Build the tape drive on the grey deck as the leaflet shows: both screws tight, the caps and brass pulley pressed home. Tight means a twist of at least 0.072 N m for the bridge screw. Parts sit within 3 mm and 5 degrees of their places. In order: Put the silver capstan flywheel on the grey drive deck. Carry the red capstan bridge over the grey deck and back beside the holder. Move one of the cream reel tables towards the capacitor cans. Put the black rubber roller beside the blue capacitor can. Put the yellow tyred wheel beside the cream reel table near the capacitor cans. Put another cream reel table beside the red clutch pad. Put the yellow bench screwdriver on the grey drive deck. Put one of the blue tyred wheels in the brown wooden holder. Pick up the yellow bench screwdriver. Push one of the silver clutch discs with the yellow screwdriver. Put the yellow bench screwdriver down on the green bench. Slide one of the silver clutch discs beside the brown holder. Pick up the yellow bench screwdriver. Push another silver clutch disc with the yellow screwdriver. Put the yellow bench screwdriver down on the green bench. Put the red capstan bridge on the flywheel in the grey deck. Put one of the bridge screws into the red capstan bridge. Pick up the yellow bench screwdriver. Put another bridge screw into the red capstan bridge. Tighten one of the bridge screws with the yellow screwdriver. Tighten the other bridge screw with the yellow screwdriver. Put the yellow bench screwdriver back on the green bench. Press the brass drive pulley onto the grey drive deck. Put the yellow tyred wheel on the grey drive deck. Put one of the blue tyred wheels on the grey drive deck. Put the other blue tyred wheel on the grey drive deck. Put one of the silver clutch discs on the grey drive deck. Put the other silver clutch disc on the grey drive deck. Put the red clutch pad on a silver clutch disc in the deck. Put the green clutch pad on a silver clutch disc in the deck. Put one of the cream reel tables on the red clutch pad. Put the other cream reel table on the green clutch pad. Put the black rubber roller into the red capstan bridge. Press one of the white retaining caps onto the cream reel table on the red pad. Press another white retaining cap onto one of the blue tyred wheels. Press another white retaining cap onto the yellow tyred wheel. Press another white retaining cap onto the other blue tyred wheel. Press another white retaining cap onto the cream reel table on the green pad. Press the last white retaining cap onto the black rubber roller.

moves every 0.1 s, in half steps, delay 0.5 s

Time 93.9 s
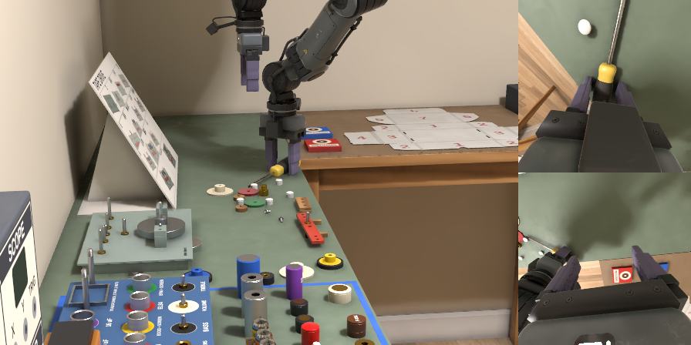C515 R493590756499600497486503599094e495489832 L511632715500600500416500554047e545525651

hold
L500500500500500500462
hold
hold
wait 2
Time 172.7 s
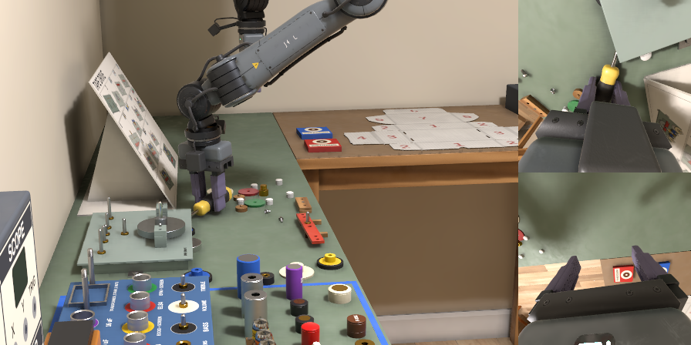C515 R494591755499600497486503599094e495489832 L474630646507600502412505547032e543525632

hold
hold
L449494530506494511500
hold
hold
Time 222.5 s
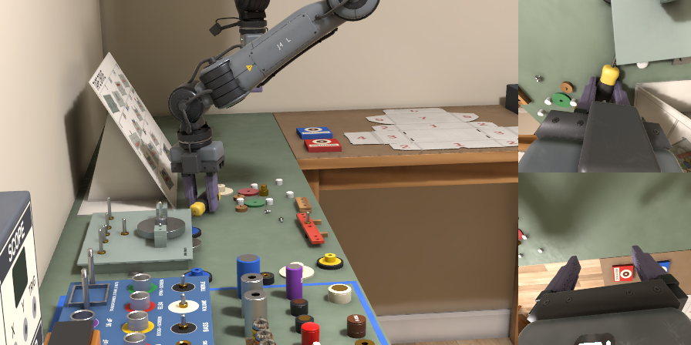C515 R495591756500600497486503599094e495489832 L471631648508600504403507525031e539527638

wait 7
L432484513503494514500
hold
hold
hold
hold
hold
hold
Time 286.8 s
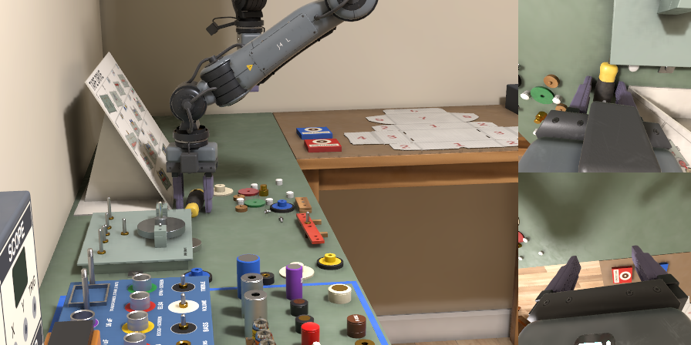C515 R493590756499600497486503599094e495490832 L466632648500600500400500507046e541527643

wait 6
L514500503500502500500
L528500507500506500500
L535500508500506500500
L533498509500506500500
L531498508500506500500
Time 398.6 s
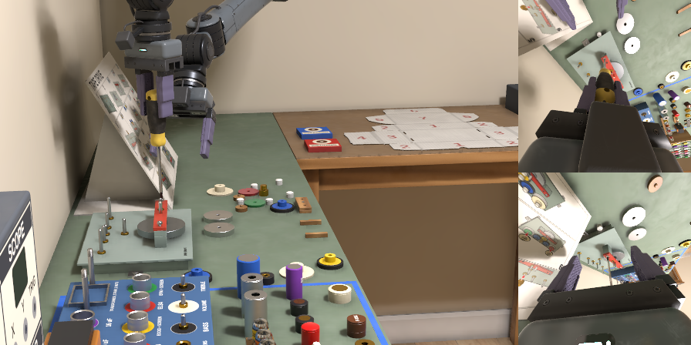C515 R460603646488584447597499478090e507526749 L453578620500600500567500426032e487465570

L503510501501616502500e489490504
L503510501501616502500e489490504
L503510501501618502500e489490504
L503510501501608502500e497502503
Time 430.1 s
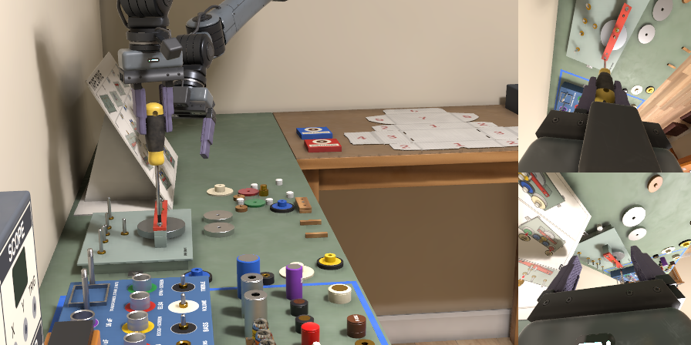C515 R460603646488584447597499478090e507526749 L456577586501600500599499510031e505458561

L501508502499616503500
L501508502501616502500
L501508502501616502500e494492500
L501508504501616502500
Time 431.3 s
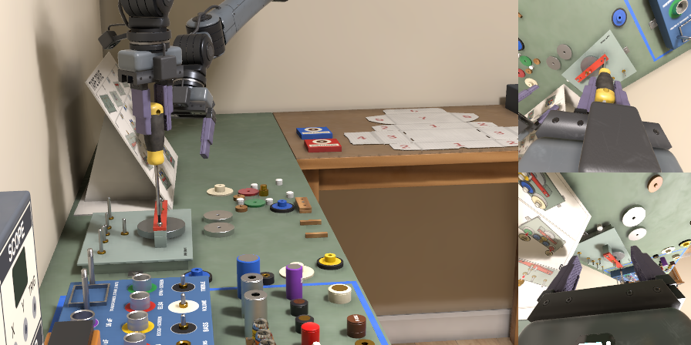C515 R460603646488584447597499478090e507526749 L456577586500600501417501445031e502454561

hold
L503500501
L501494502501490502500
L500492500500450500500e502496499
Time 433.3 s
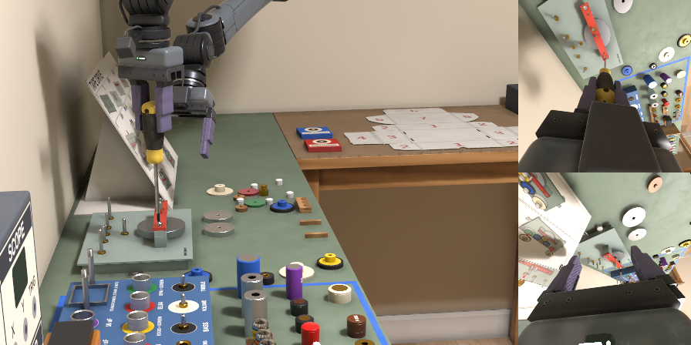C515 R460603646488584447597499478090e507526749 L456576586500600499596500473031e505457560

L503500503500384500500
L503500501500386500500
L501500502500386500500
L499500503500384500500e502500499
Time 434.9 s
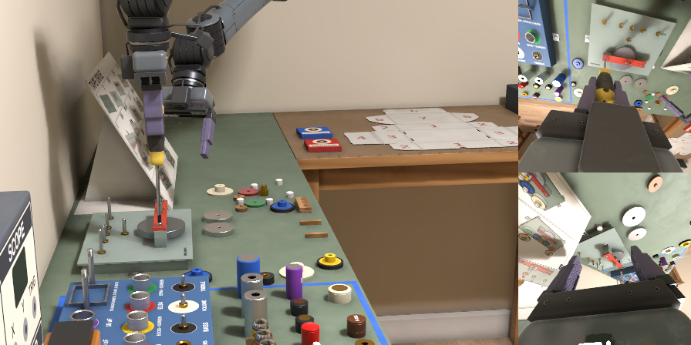C515 R460603646488584447597499478090e507526749 L457577586502600500514499599031e506459561

L498508501499616503500
L498508501499618503500
L498508501499618503500
L498508501499616503500
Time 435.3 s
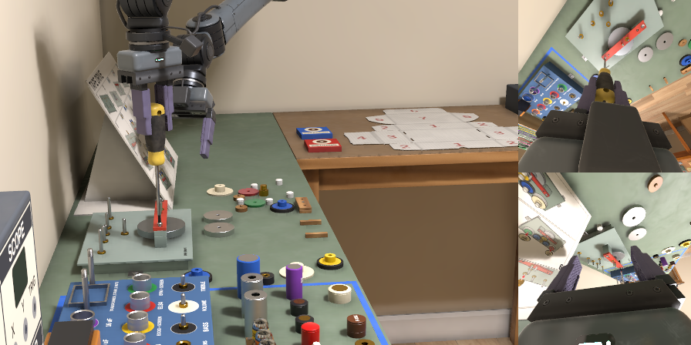C515 R460603646488584447597499478090e507526749 L456577586501600500585499552031e504458561

L499508503499616503500e492492501
L499510503499618503500
L499510503501618502500
L501510502501618502500
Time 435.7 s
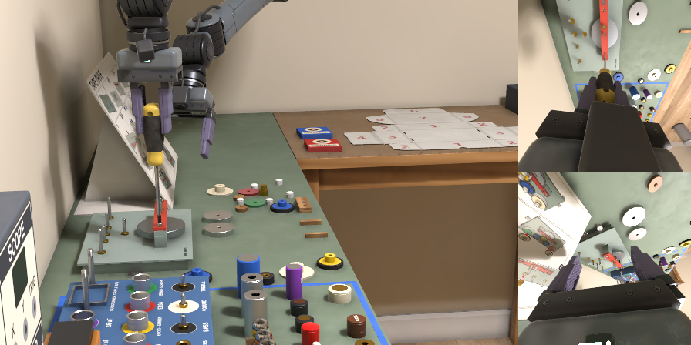C515 R460603646488584447597499478090e507526749 L456577586501600499594499466031e504457561

L501510504501616504500
L503510503500616504500
L503510503499618503500e490492502
L503510501501618502500e493498503
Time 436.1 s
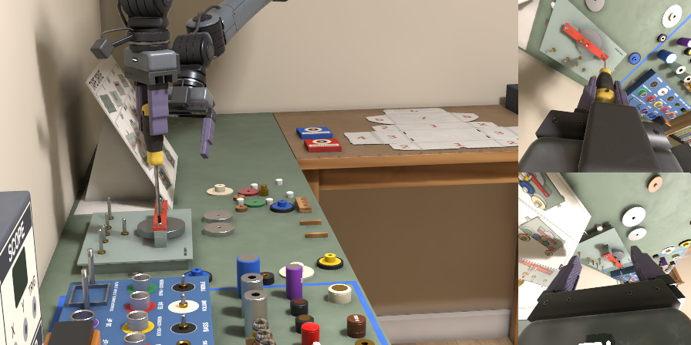C515 R460603646488584447597499478090e507526749 L456577586500600499544499410031e502456561

L503510501501610502500e499508503
L503510501501568502500
hold
hold
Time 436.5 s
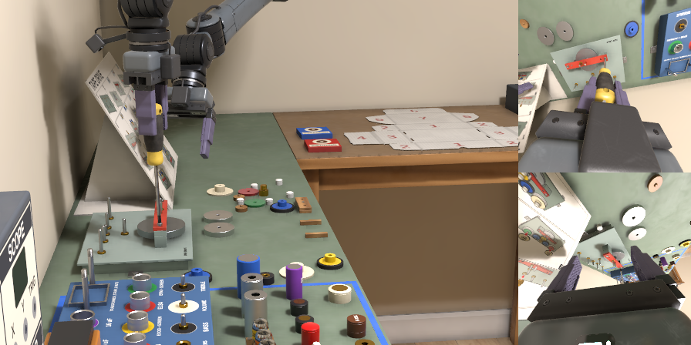C515 R460603646488584447597499478090e507526749 L456577586499600501448500414031e502454561

L503510501499502503500
hold
L501510502
L501508502
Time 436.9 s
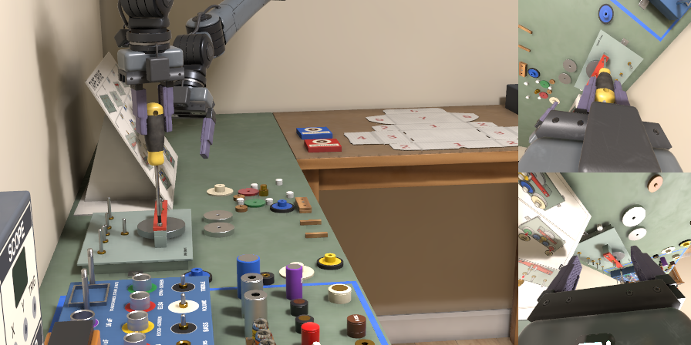C515 R460603646488584447597499478090e507525749 L456577586500600501408501461031e502454561

L501502502
L501494502501492502500
L500494500500450500500
L497498499500406500500
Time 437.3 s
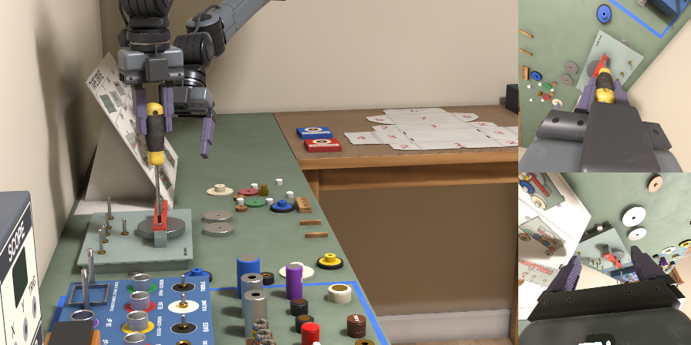C515 R460603646488584447597499478090e507525749 L456577586500600501407500462031e502454561

L497500499500388500500
L499500498500386500500
L499500496500386500500
L499500496500384500500e500502500
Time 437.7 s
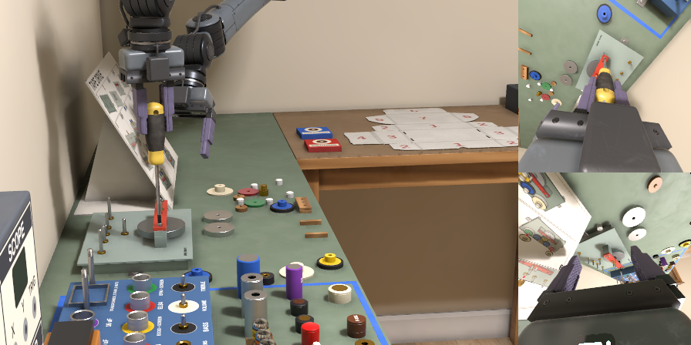C515 R460603646488584447597499478090e507525749 L456577587499600501408500460031e503454561

L499500498500384500500
L497498499500386500500
L501500497500386500500
L501500497500384500500
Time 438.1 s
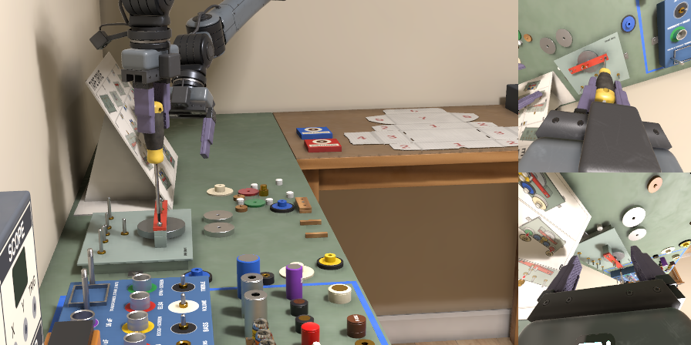C515 R460603646488584447597499478090e507525749 L456577587499600500474500403031e504456560

L502500499500384500500
L502500499500384500500e498500501
L504500499500386500500
L500498500500386500500
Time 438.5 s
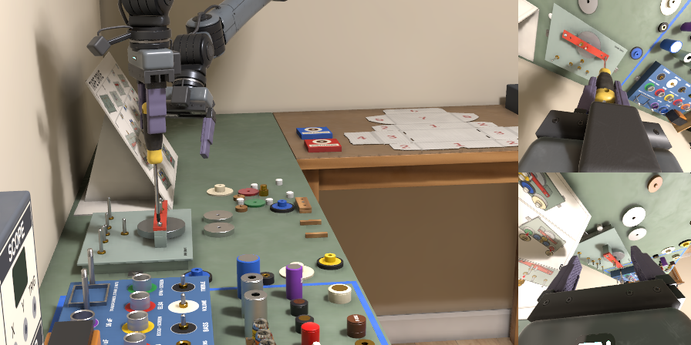C515 R460603646488584447597499478090e507526749 L456577586499600500550500413031e505457560

L504500499499384498500
L502500499500384500500
L501500502500384500500
L503500501500386500500e498502501
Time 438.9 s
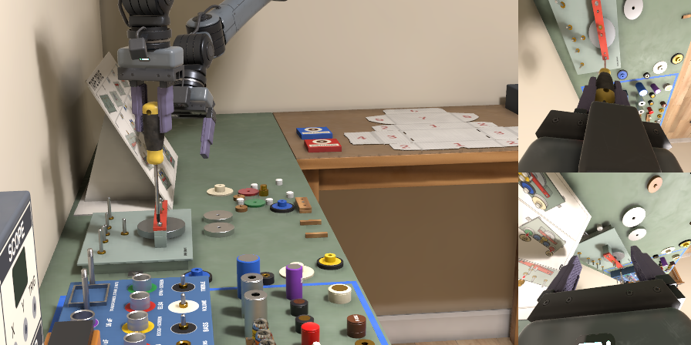C515 R460603646488584447597499478090e507526749 L456577586500600499599500484031e506458560

L501500502500386500500
L499498503501384502500
L501500504500384500500
L501502502500392500500
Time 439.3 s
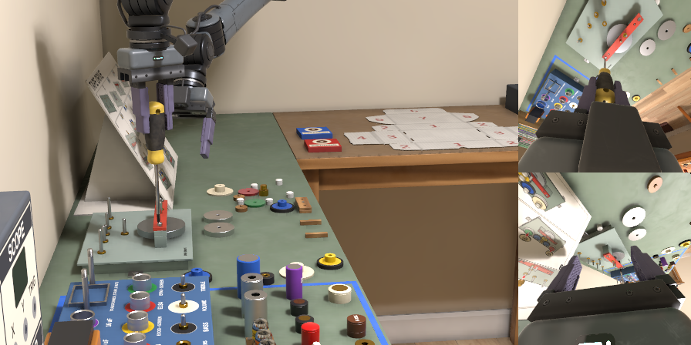C515 R460603646488584447597499478090e507526749 L456577586501600499575500567031e506459560

L500504500500436500500
L500506500500490500500
L499508498500546500500
L501508497500590500500e490496502
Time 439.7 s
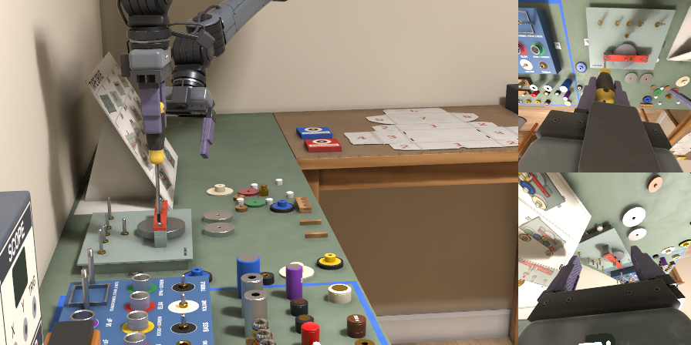C515 R460603646488584447597499478090e507526749 L457577586501600500496500600031e507460560

L501510497500610500500e492496501
L499510498498616501500e492498501
L499510498499618503500e492496501
L499510498499616503500
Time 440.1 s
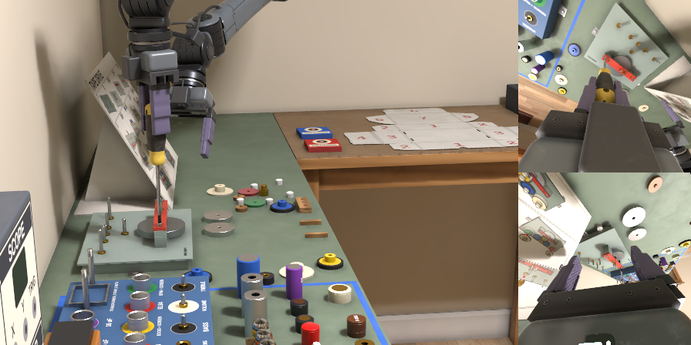C515 R460603646488584447597499478090e507526749 L457577586501600501450500587031e508461561

L500510500499616503500
L500510500499618503500
L500510500499618503500
L498510501499618503500
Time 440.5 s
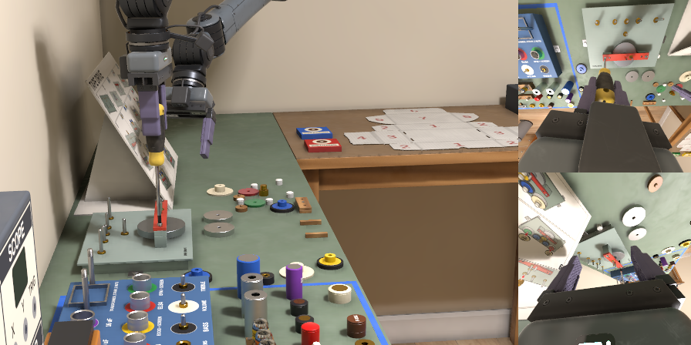C515 R459603646488584447597499478090e507526749 L457577586502600501525499597031e506460561

L498510501499618503500e492494501
L498510501499618503500
L498510501499616503500
L499510503499616503500
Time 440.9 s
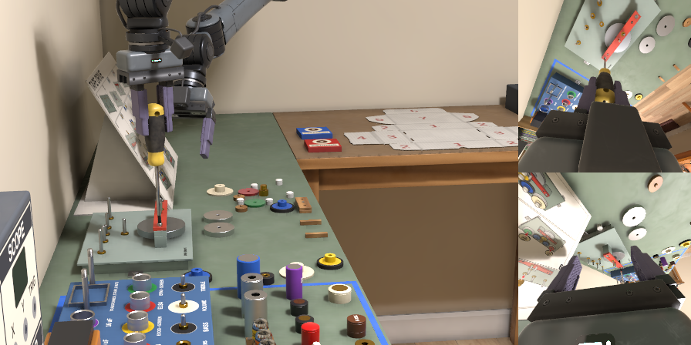C515 R460603646488584447597499478090e507526749 L456577586502600500591499542031e505459561

L501510502500618504500
L501510502501618504500
L501510502501618502500e492494501
L501510504499618503500e488494502
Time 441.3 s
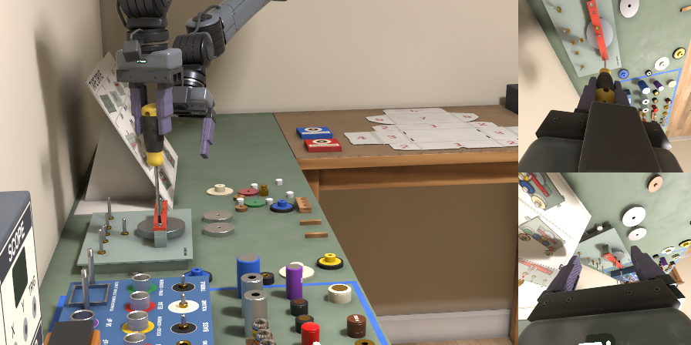C515 R460603646488584447597499478090e507526749 L456577586501600499585499447031e504457561

L501510504499616503500e492494501
L503510503501616502500e494494500
L503510503501618502500
L503510503499610503500
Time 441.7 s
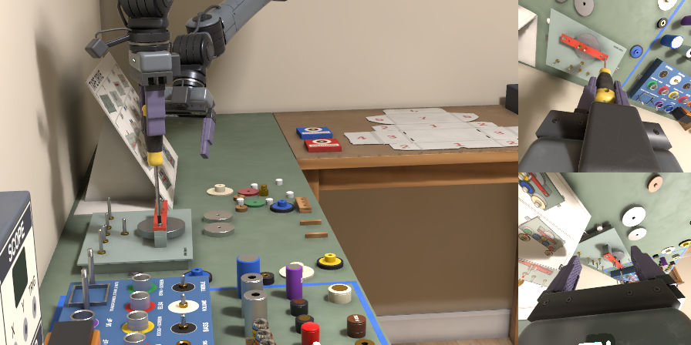C515 R460603645488584447597499478090e507526749 L456577586500600500512501401031e503456561

L503510501499568503500
L503510501501526502500
hold
L501510502
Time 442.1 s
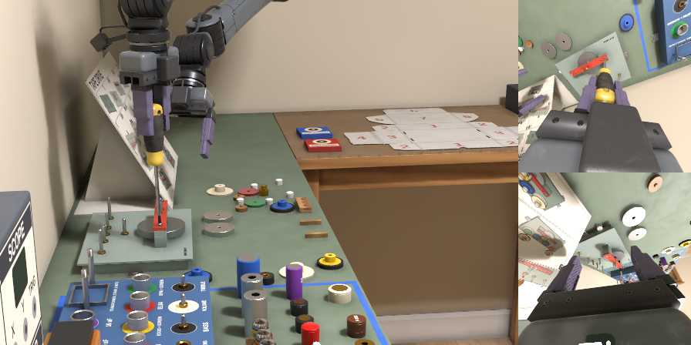C515 R460603646488584447597499478090e507526749 L456577586500600501439501420031e502455561

hold
L501502502
L501496502501490502500
L500494500500450500500
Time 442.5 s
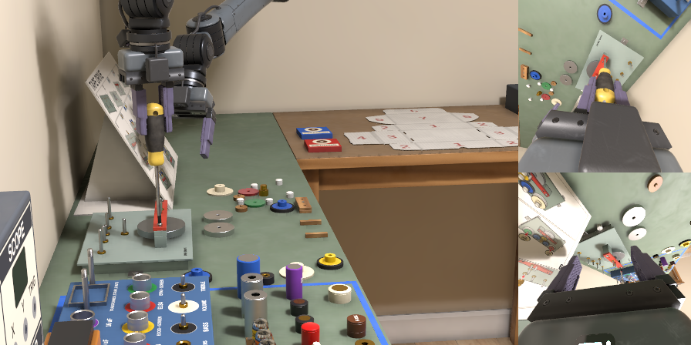C515 R460603646488584447597499478090e507526749 L456578587500600501408500462031e501454561

L497496499500408500500
L497500499500388500500
L499500498500386500500e500500500
L499500496500386500500
L497500497500384500500
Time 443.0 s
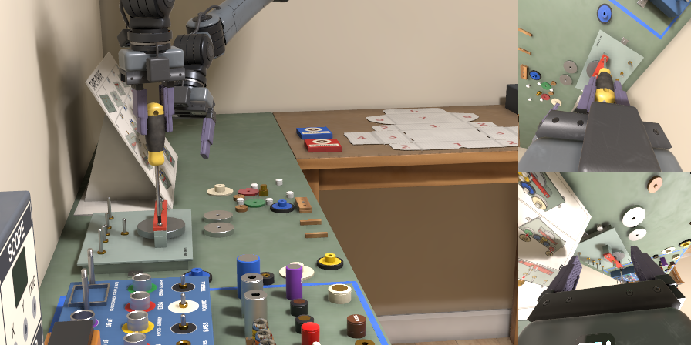C515 R460603646488584447597499478090e507526749 L456577587499600501409500459031e502454561

L501500497500384500500
L501500497500384500500
L501500497500386500500
L499500498500386500500
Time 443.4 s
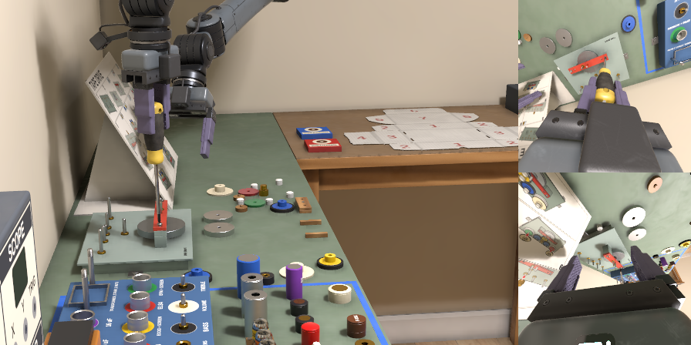C515 R460603646488584447597499478090e507526750 L456577586499600501464500407031e503455560

L502500499500384500500e498500501
L502500499500384500500
L500498500500386500500
L502500499499386498500
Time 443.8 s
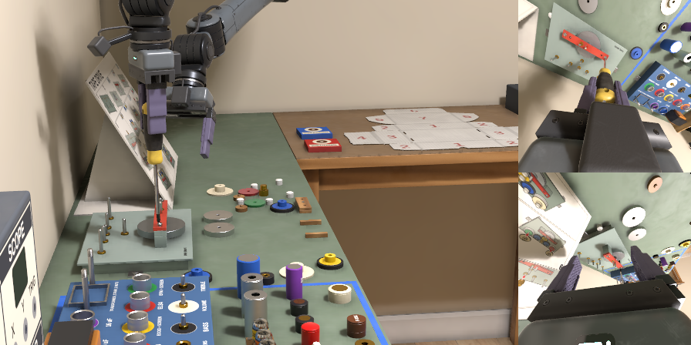C515 R460603646488584447597499478090e507526750 L456577586499600500550500413031e504456560

L502500499500384500500
L503500501500384500500
L503500501500384500500
L501500502500386500500e500500500
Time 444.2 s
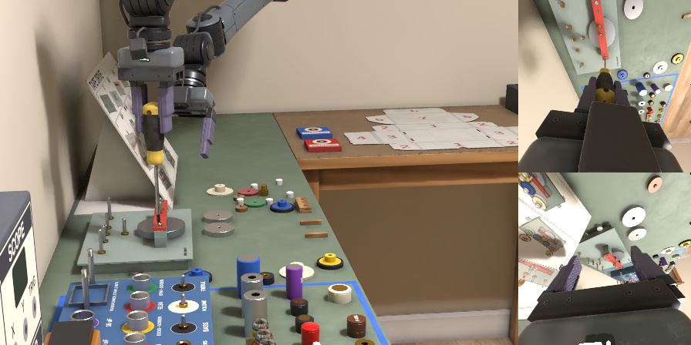C515 R460603646488584447597499478090e507526749 L456577586500600499600500495031e505457560

L501500502500386500500
L501498502500384500500
L503500503500384500500
L499500503501392502500
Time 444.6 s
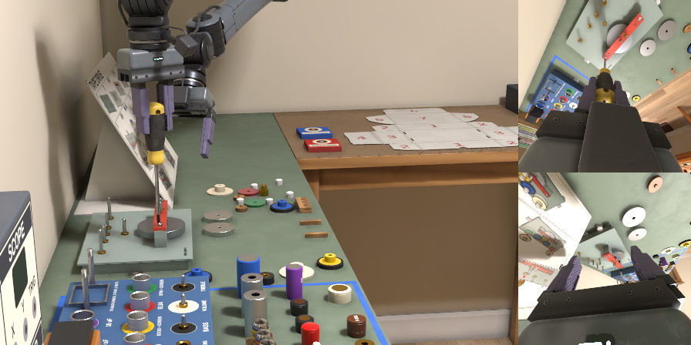C515 R460603646488584447597499478090e507526749 L457577586501600499567500574031e506459560

L498504501501436502500
L500506500500490500500
L500508500500546500500e490496502
L499508498500590500500
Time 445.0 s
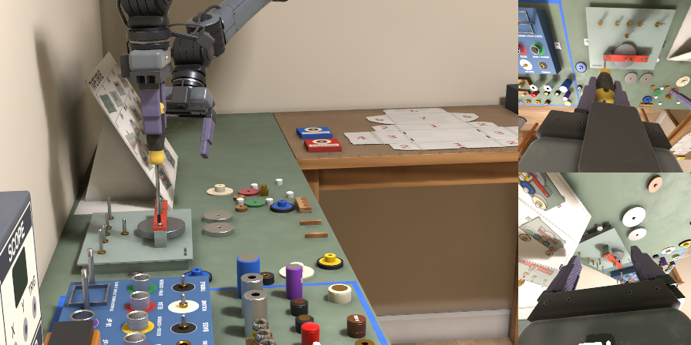C515 R460603646488584447597499478090e507526749 L457577586502600500496500600031e506459560

L499510496500610500500
L501510497499616503500
L501510497499616503500
L499510498499618503500
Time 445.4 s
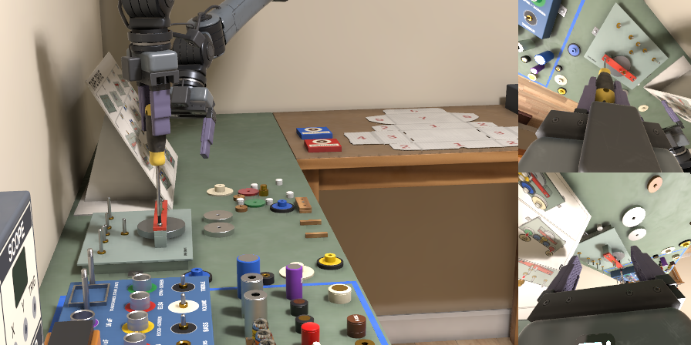C515 R460603646488584447597499478090e507526749 L457578586501600501450500587031e507461560

L499510498499618503500e490496502
L500510500499618503500e490494502
L498510501499618503500e492494501
L498510501499616503500
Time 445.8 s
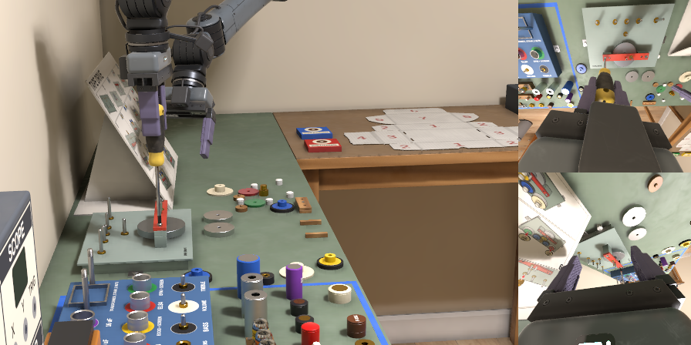C515 R459603646488584447597499478090e507526749 L457578586502600501524499597031e506459561

L498510501499616503500
L500510500500618504500
L499510503500618504500
L499510503499618503500
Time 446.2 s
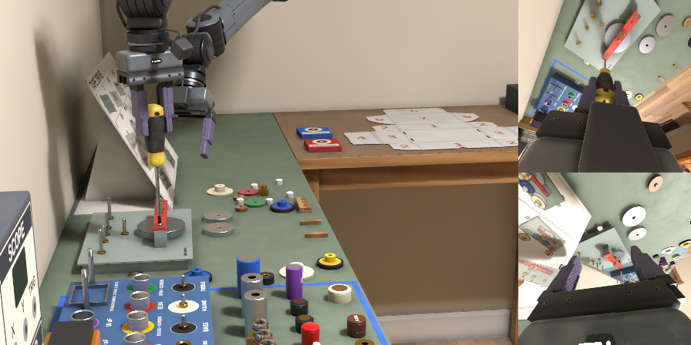C515 R460603646488584447597499478090e507526749 L456578585502600500595499532031e504458561

L499510503499618503500e492492501
L501510502500618504500
L501510502499616503500
L501510504499616503500
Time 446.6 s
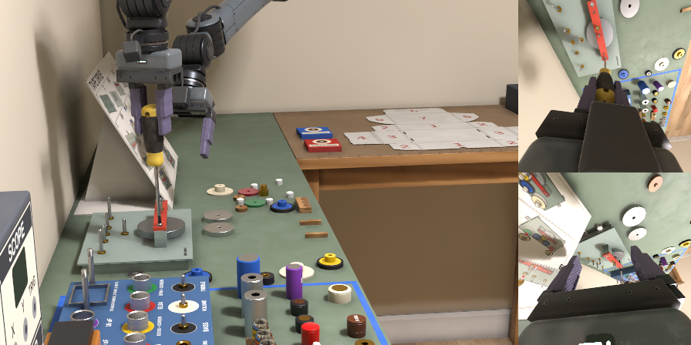C515 R460603646488584447597499478090e507526749 L456578586501600500590499456031e504457561

L501510504501618502500
L503510501501618502500
L503510503501618502500
L503510503501610502500
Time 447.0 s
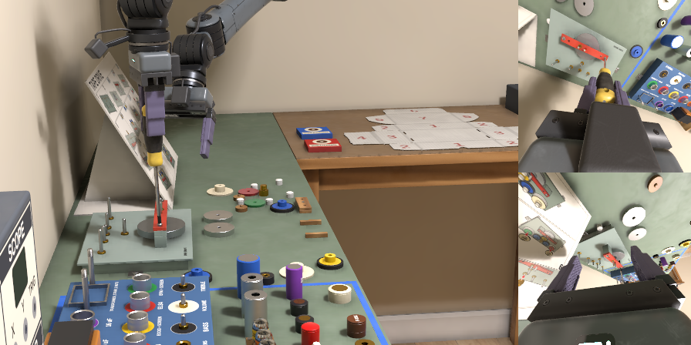C515 R460603646488584447597499478090e507526749 L456578586500600500523500403031e502455561

L503510501501568502500
L503510501501524502500
hold
hold
